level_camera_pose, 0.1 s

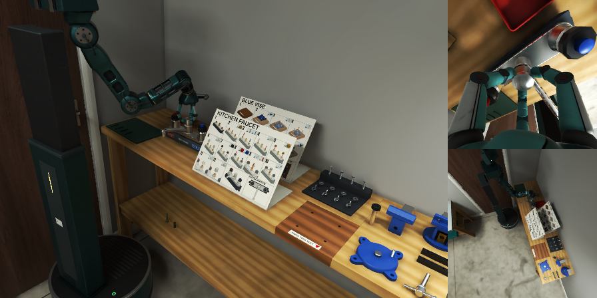R -148 658 1610, 0 100 0, -30 0 -95, 33, tips 0 -24 152, 22 13 152, -22 13 152. Base. Camera 791, 2 45 89, 100 -5 0
R463665652500600500470500405033t500500500i500500500m500500500 B500500500

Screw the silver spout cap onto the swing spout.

R463665652500600500468500405018t500515494i481487490m520489490
